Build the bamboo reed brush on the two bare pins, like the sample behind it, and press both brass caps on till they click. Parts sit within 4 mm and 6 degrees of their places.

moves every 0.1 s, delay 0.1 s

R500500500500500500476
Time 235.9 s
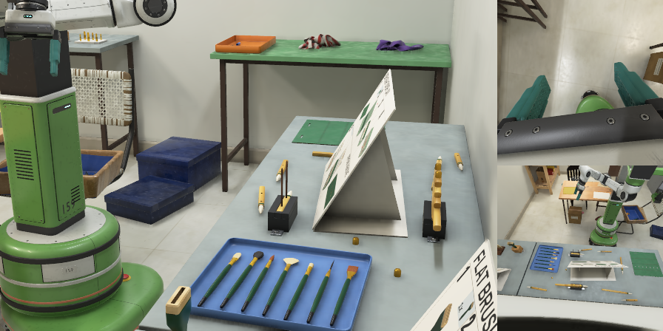C519 R383572608499591459400495493094e347553698

R503499499
R508498497
R519495494499498500500
R530492491499496500500
R541489491498492499500
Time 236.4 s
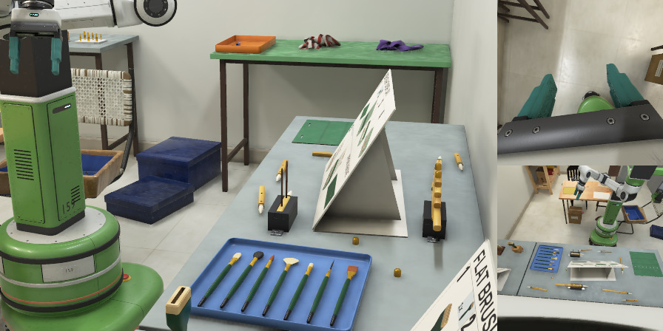C519 R389570606499591458401495491070e348552695

R550487493496488499500
R554486497494485498500
R555485500494483498500
R553486503494482497500
R551487505494482497500
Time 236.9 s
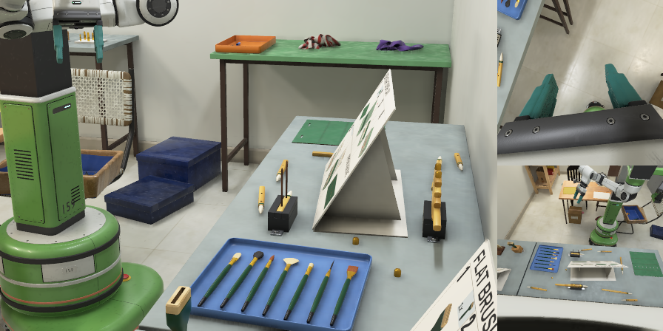C519 R415563604512587452406495467070e352549682

R549488507495482496500
R547488508495481496500
R546489509495481495500
R545488510495481495500
R545489511496482495500
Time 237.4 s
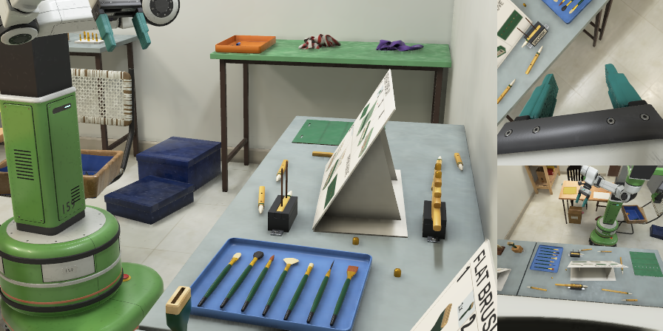C519 R441557608535581452422497438070e358551672

R545489511496482495500
R545489512496482494500
R545489514496481494500
R546489515497481494500
R547489515498482494500
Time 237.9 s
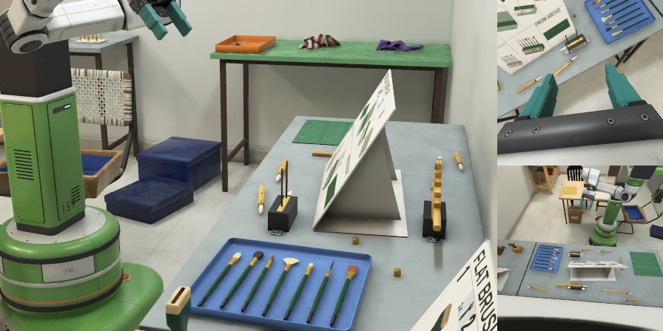C519 R464551615557573462446498416070e366554661

R548488517498482493500
R550488519498482493500
R552489520499483494500
R553489520499484494500
R549490520499487495500
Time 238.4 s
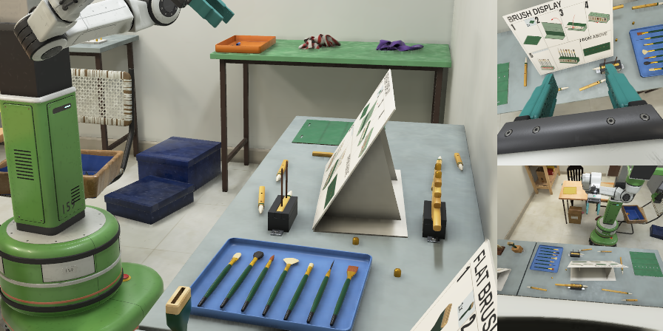C519 R491545624573565481476500403070e380556647

R543492518499491496500
R532494514500495498500
R521496509
R511498505
hold
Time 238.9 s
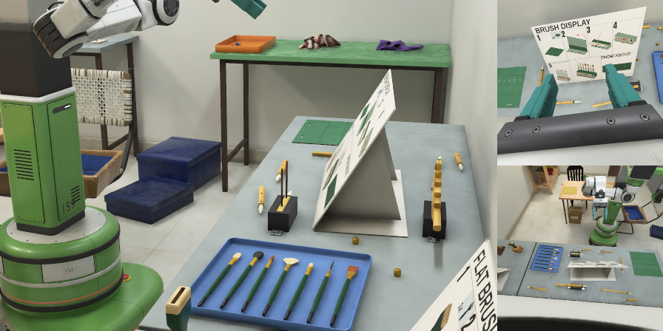C519 R509542631578562490487500401070e395553637

hold
hold
hold
R500500500500502500500
R500500499500504500500
R500502498500508501500
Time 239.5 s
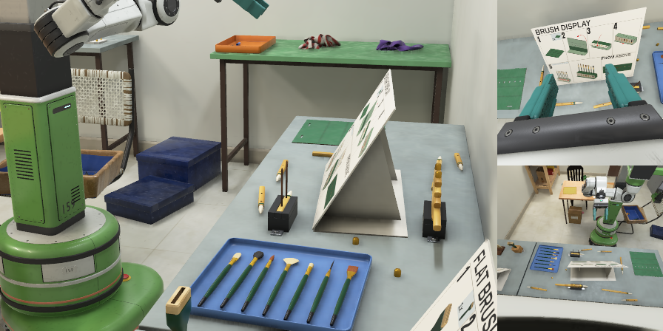C519 R509542632578562489485500401070e395553637

R500504498500512502500
R500507497500515502500
R500511496501517503500
R500516495501518503500
R500520495501519503500
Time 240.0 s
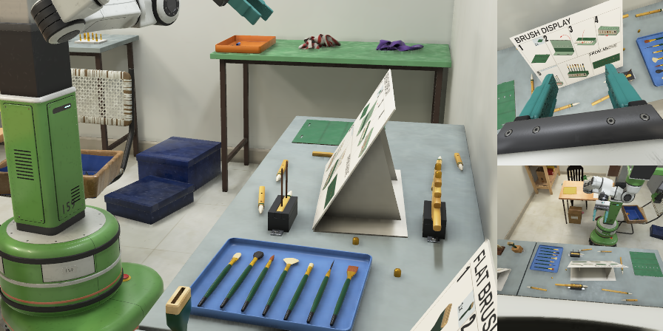C519 R509546630570565471461500408070e394545637

R500525495501519502500
R500531494501519502500
R500538492501519501500
R499543491502519501500
R499548491502519502500
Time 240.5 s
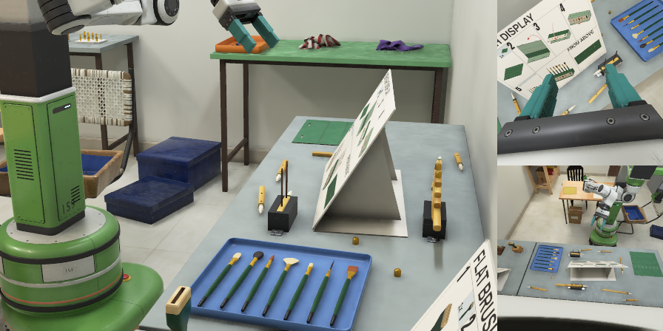C519 R509563626554567450432500426070e398540635

R499550490502519502500
R500552490501519501500
R499553490501519501500
R499552490502519502500
R498550489502519501500
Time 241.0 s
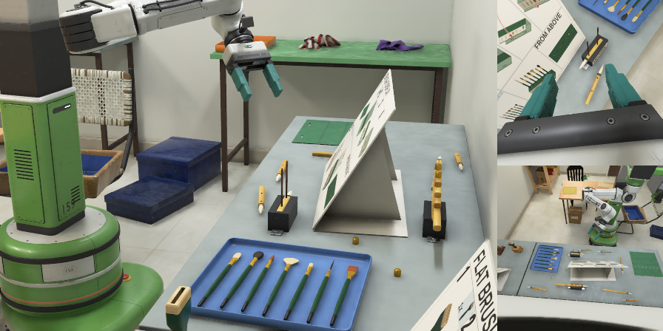C519 R509590621533570437411500453070e410551631

R498547489502519501500
R498544490502519501500e525519498
R498543490502519501500e527505496
R498541490502518501500e528496495
R498537491502516500500e525492495
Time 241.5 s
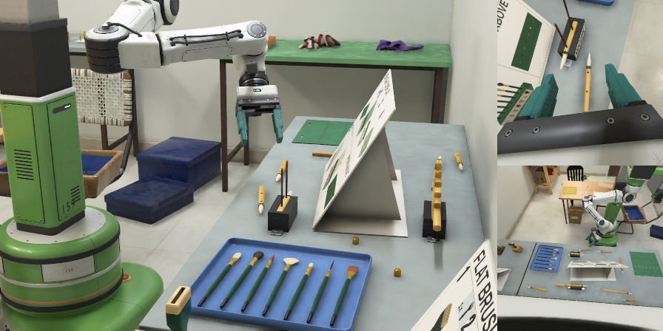C519 R508614615509573432401500486070e423562629

R498532493502513500500e521499498
R498524495502509500500e511506500
R499516498501505500500
R500507499
hold
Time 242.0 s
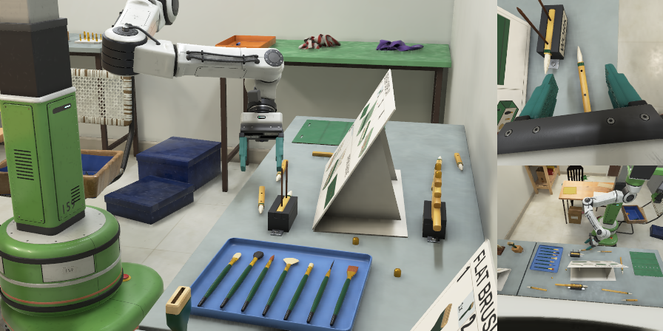C519 R507628612497575434400500504070e431563629

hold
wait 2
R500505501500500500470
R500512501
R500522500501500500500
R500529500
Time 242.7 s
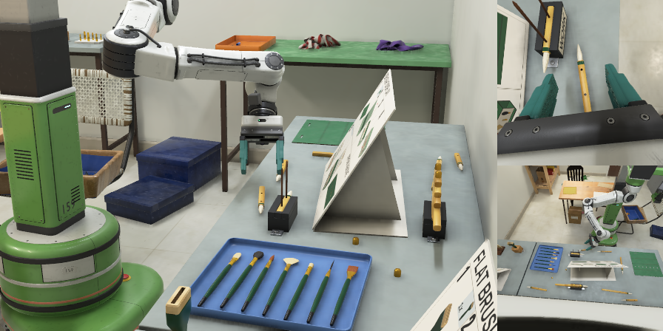C519 R507630612497575434400500504070e432564629

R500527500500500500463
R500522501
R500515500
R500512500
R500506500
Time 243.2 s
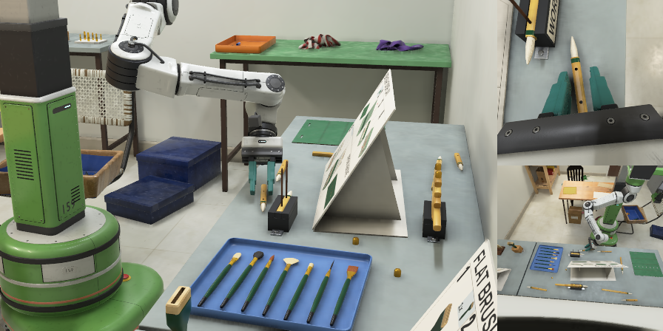C519 R508643612497575434400500504025e433571631

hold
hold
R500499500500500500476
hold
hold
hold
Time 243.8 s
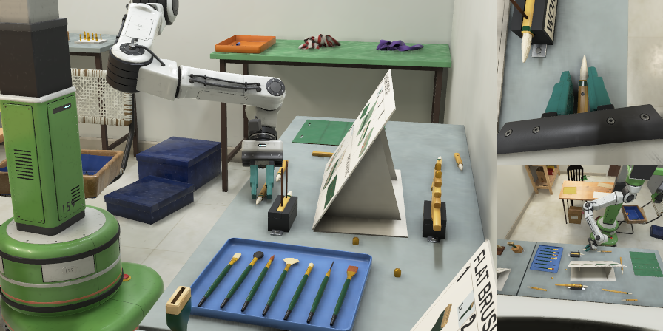C519 R508644612497575434400500504024e433572631

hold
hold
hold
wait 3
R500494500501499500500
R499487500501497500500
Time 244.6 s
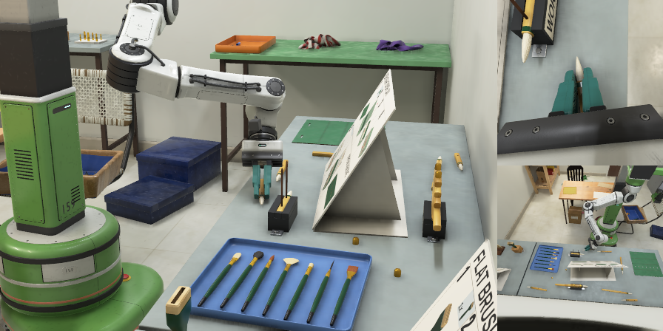C519 R508644612497575434400500504013e433572631

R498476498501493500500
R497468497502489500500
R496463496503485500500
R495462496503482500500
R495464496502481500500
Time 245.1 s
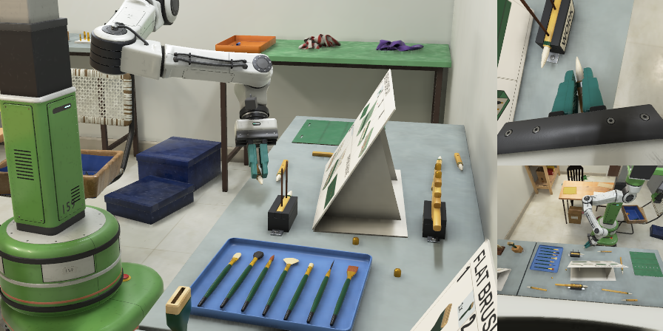C519 R506629611509577437401500485013e425562629

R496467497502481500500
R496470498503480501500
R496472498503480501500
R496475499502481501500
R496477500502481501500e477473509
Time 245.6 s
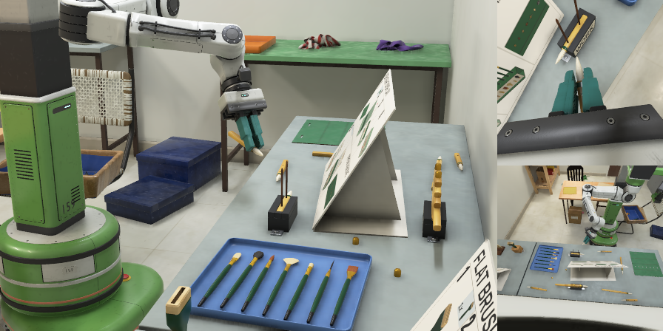C519 R504613609529580448412500452013e409546631

R496478500501480501500
R496480501501480500500
R497484503501480500500
R497486504501481500500
R497489505500481500500
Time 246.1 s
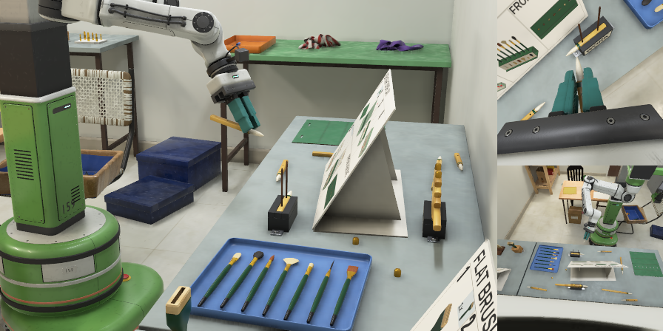C519 R502603610544582462435500424013e397535636

R497491506500480500500
R497494507500480500500
R497496507500480500500
R497498508500480500500
R497499508500480499500
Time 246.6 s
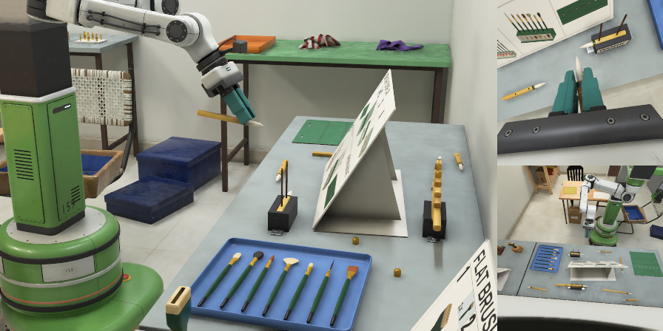C519 R501599614554582480465500406013e390535640

R496500508500480499500
R496502508500480499500
R495503508500480499500
R495504508500480498500
R495504508500480498500
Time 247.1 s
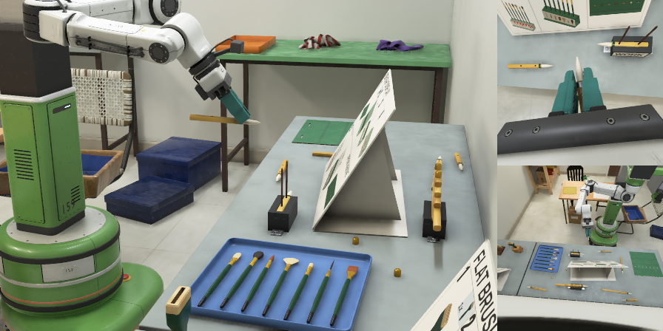C519 R498600618559581501500501400013e385547643

R494504507500480499500
R493504506500480499500
R493504505500481499500
R492504504500481499500
R492503504500481499500
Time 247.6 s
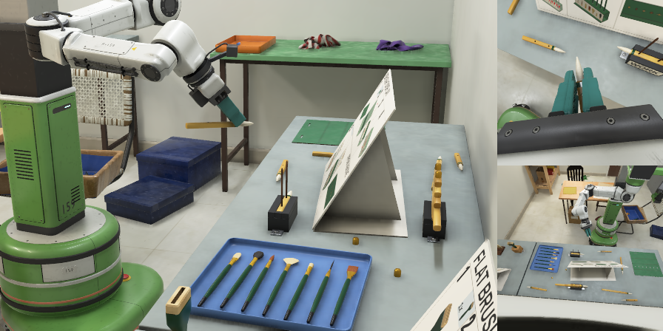C519 R495602621557579522535500406013e386557643

R493503503501482498500
R493502502501485499500
R495501501500490500500
R497500501500493500500
hold
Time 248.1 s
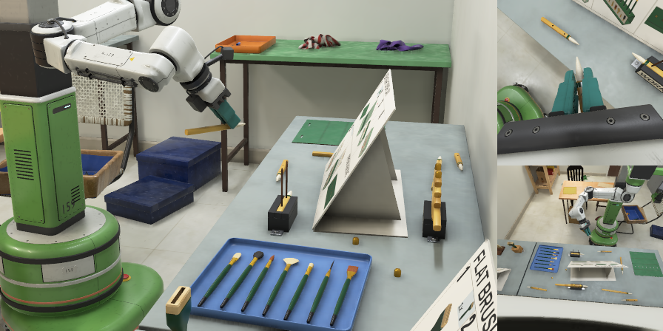C519 R492603622551578537558500419013e389560641

hold
hold
B501498501
B505490502
B511480505
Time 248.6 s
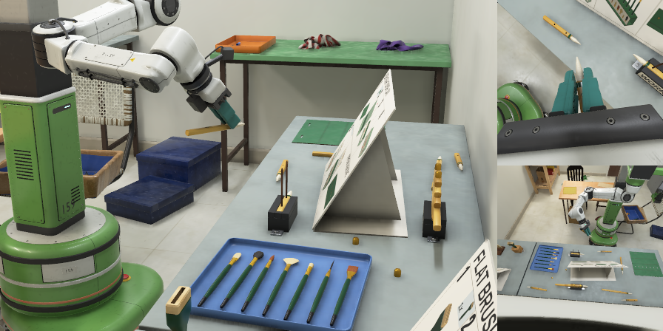C519 R492603622550578538560500420013e390561641

B517469508
B521461510
B525454512
B528449513
B529446514
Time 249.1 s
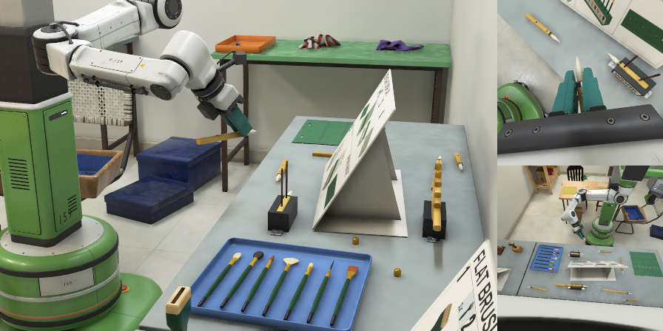C519 R499603604549578540563500422013e396561621

B530444514
B530445514
B528448513
B525453512
B522460510
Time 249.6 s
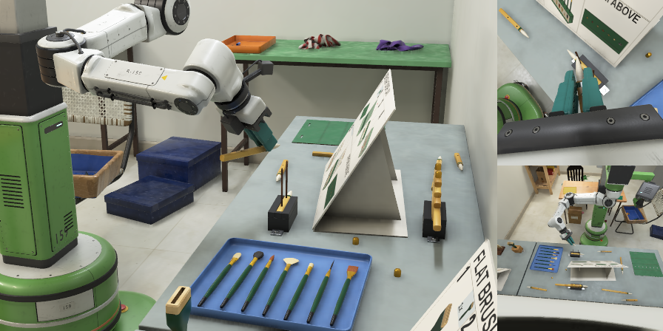C519 R511603577547578542567500426013e408561590

B517469508
B511479506
B506489503
hold
hold
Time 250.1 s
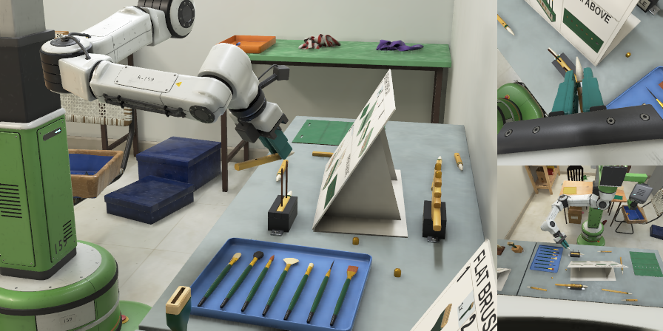C519 R517603567546578543569500427013e414561574

hold
hold
R499500500500498500500
R498500500500495500500
R496501501501491499500
R493502501501487499500
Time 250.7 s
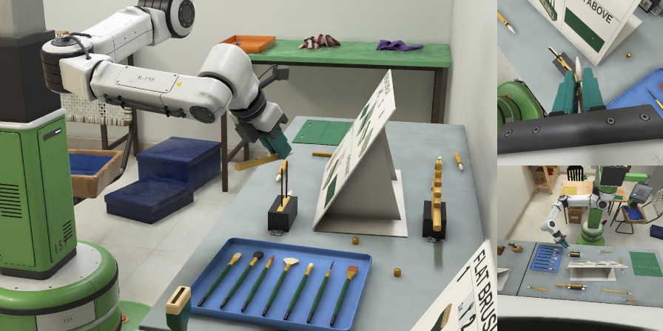C519 R517603567544578545571500429013e415561574

R491503501501484499500
R491503500501482500500
R490504500501480500500
R490504501501480500500
R491505503501482499500
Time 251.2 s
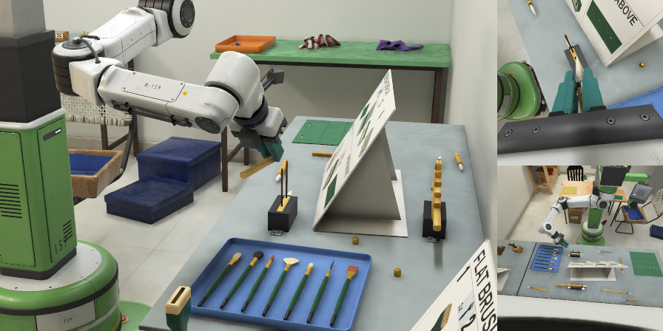C519 R512605567530576558588500453013e421562572

R493506504501485500500
R496507505501490500500
R499507505500494500500
R500504504
hold
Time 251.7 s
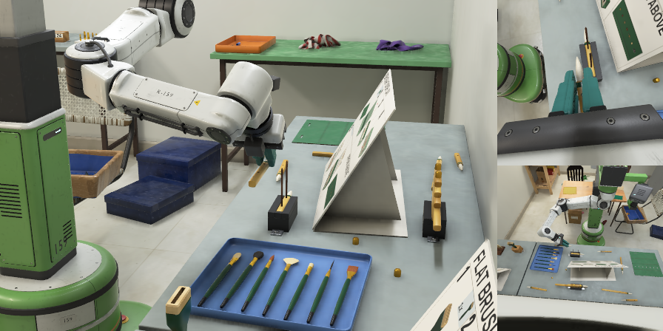C519 R509608569517575564597500475013e426562570

hold
hold
R497503503
R494507507
R492516514
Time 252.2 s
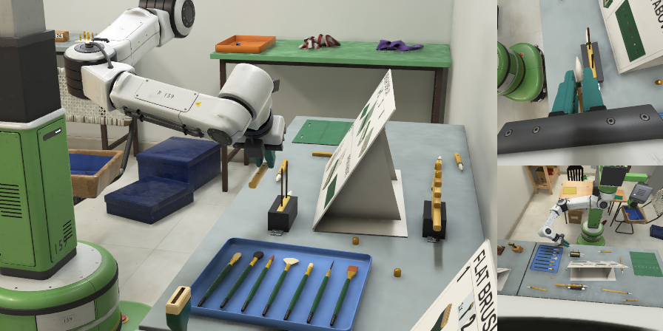C519 R509610570516575564597500475013e426563570

R491525521
R489534528
R486539532
R485539533
R485537531
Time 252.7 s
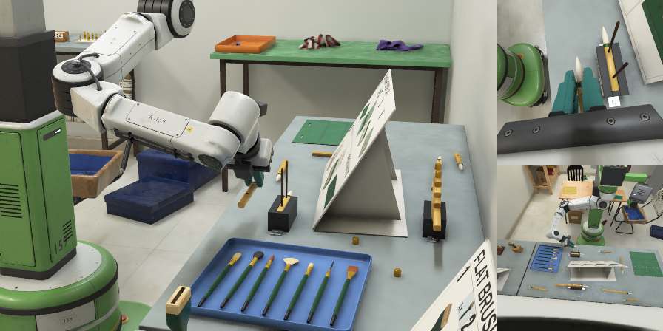C519 R503626583516575564597500475013e418572576

R489533523
R493529514
R497522506
R499516501
R500512499
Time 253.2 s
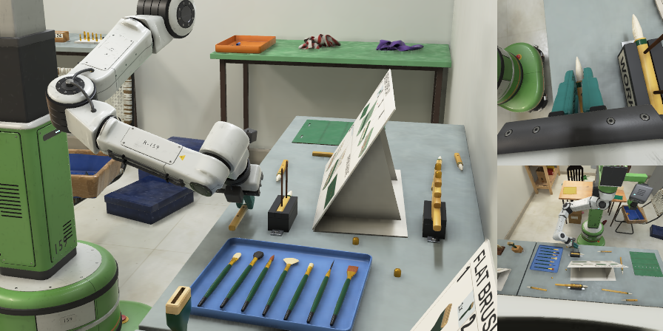C519 R499641592516575564597500475013e413581582

R500510500500500500513
R500506500
hold
hold
hold
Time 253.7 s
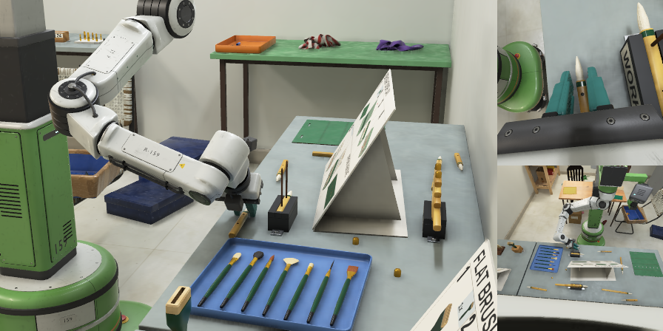C519 R499644592516575564597500475026e413583582

hold
R500499500500500500514
R499497498
R498494494
R497490487
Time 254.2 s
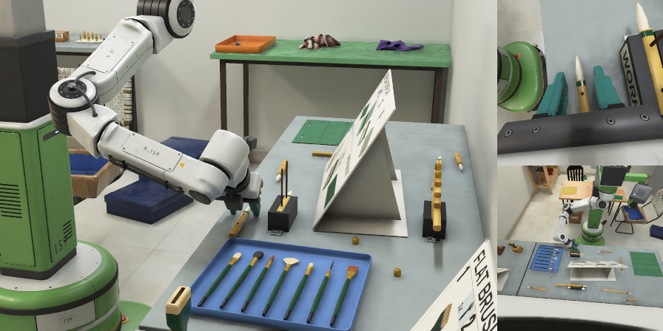C519 R499644591516575564597500475040e413583582

R496487482
R494488479
R494490478
R495494483
R498497489
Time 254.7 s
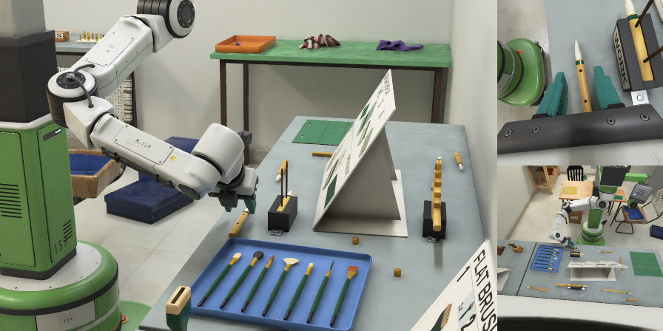C519 R496638581516575564597500475040e414579580

R499499495
hold
hold
R499503500500499500500
R499507500499498500484
R500511500
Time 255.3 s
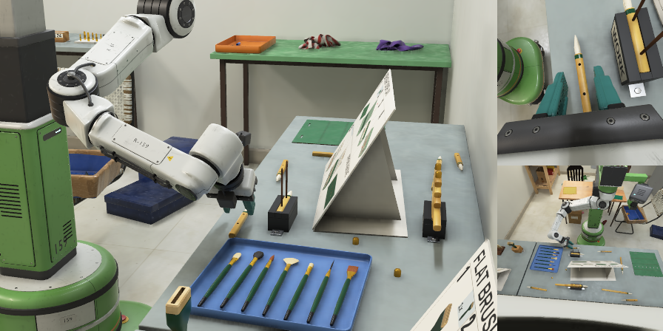C519 R496638579516575564597500476040e414578579

R500513500
R500512500
R500509500
R500505500
R500502500
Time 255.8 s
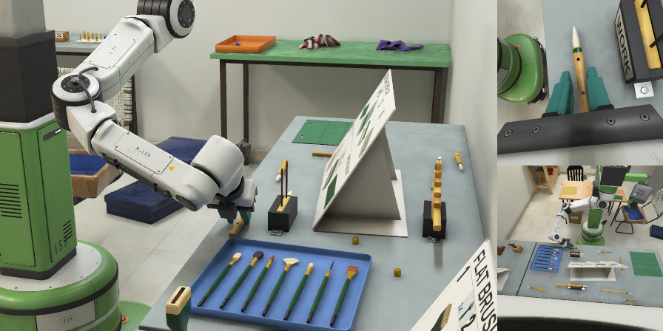C519 R495644579515575564597500477024e416580580

hold
R500500500500500500476
hold
hold
hold
hold
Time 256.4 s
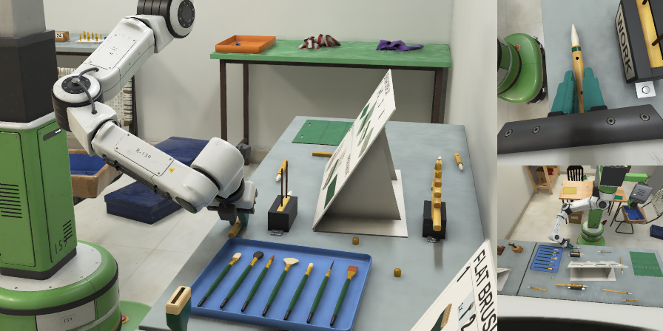C519 R495645579515575564597500477014e416581580

hold
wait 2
R500495500
R501488499
R504479497
R508471494
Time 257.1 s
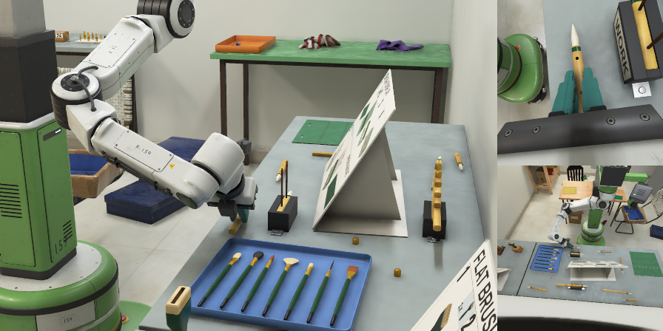C519 R496641579515575564597500477013e416580580

R515463491
R520458487
R520456486501501500500
R517455485
R514460486500501500500
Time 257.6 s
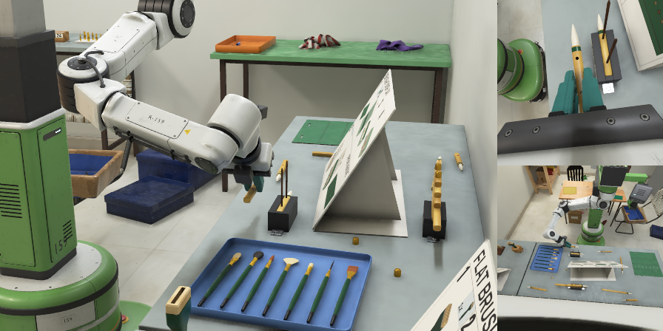C519 R504621573515575564597500476013e421570574

R512467489
R509480495
R506490500
R503497502
hold
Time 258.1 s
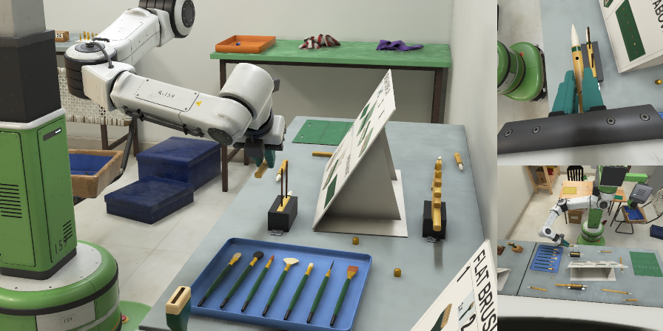C519 R509609570516575564597500476013e426563570

hold
R502501503
R505501507
R509502514
R513502520
R516503524
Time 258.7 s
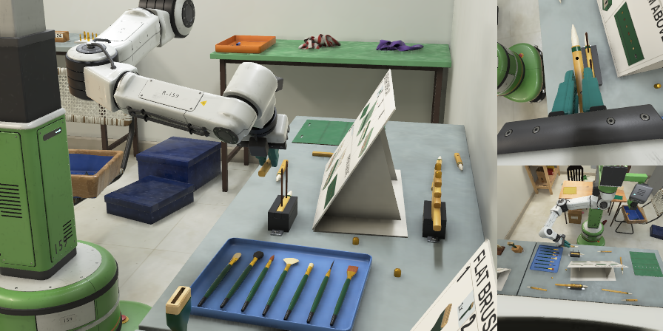C519 R511609573516575564597500476013e427563570

R516503524
R513502519
R509502513501501499500e502502500
R505504507
R501505502
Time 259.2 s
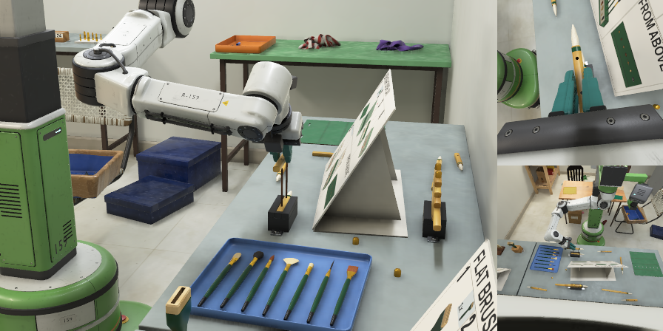C519 R519611583516575564597500475013e430566570

R500506500
R500506500
R500506500
R500505500
R500503500499500500500
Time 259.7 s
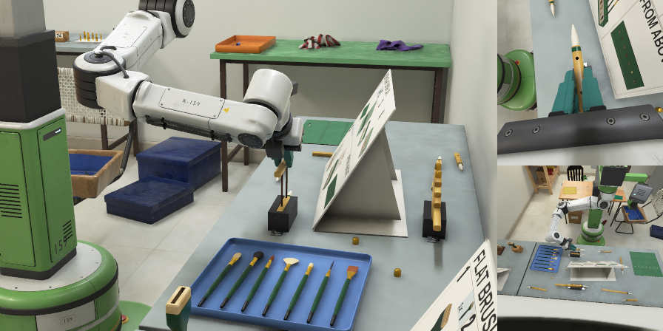C519 R519614584517575564597500475013e430567570

hold
hold
R499504500
R499511500
R500521500
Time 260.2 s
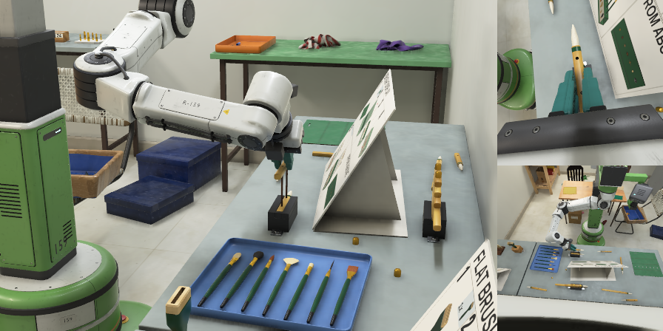C519 R519615584517575564597500475013e430568570

R500528500
R500532501
R500531500
R500525500
R500516500
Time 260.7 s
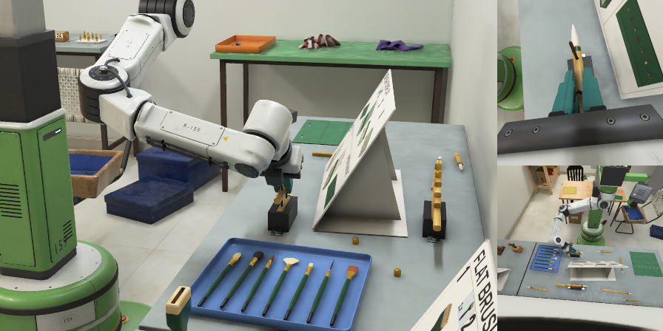C519 R519629584517575564597500475013e431575572

R500507500
hold
hold
hold
R500500500500500500511
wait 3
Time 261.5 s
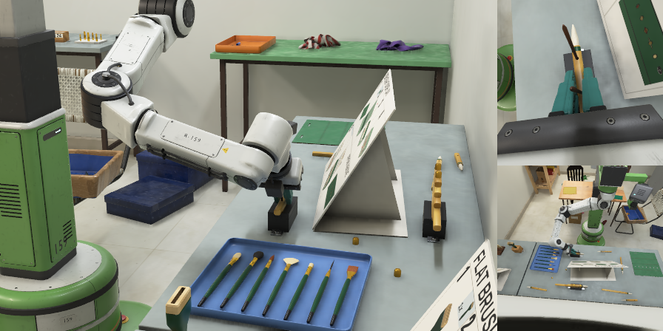C519 R519634584517575564597500475013e432577573

hold
hold
hold
hold
R499496500500500500516
R499491500
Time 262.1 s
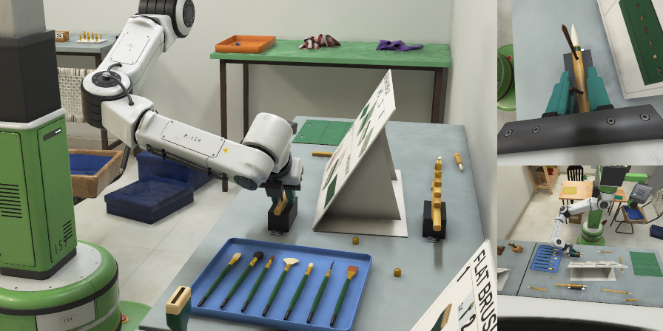C519 R519634584517575564597500475028e432577573

R499480498
R500468497
R499456496
R499448495
R504454505500504500500
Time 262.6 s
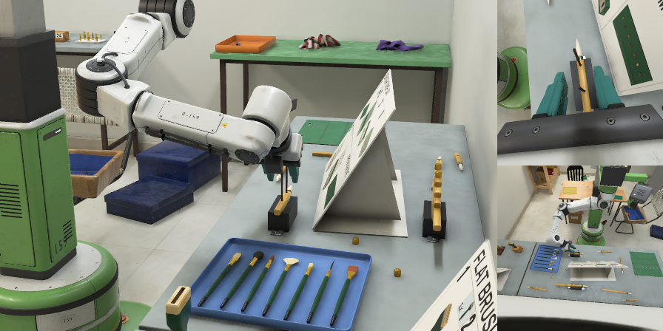C519 R518618582517575564597499475040e430571571

R513473524499510501500
R520493540498516501500
R522504547498519501500
R522510550498520501500e495503502
R523512551497520501500
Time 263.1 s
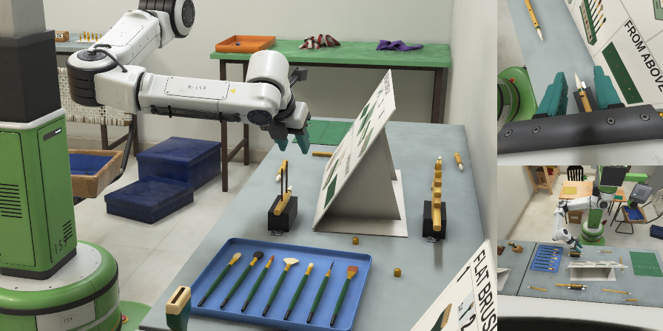C519 R527610598530578556588500453040e427566571

R522511552497520501500
R520510553498520502500
R518507553498520502500
R516505552498519502500e538500493
R514503552499519502500e545516498
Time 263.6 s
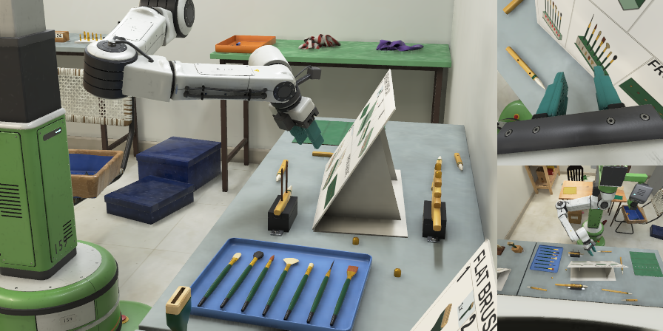C519 R537615625544581538566500425040e435562568

R515501551499520502500e556521501
R515498550499520502500e567520505
R516497549499520501500e577516511
R518497547499521501500e585513520
R520497546500521501500e587515531
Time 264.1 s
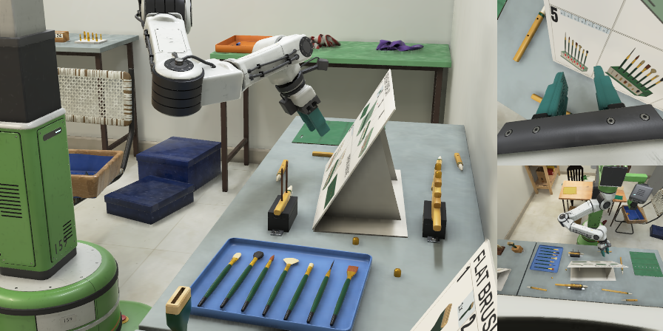C519 R545615652551583520537499407040e467571569

R521498545500521501500
R522499543500521501500
R524501541500521501500
R524505540500520501500e563497553
R524511539500520501500e559480552
